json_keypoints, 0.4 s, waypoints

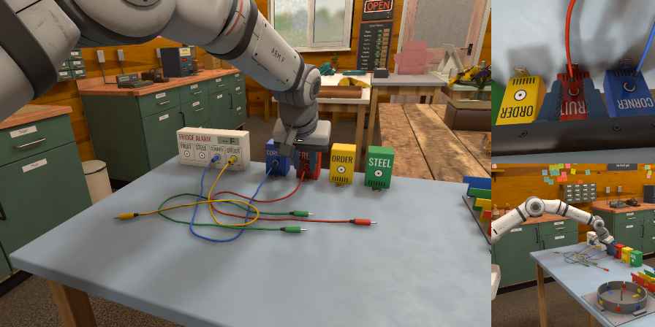R 863 106 52, 47 15 -87, -29 96 0, 26. Camera 290 -189 312, 72 59 -37, 62 -78 -4
{"arm": {"points": [806.1, 88.3, 156.4, 869.6, 83.7, 52.1, 856.3, 127.7, 52.2]}}

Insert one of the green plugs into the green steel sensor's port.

{"arm": {"points": [769.1, 84.4, 184.2, 831.9, 71.0, 80.3, 824.7, 116.5, 80.2]}}
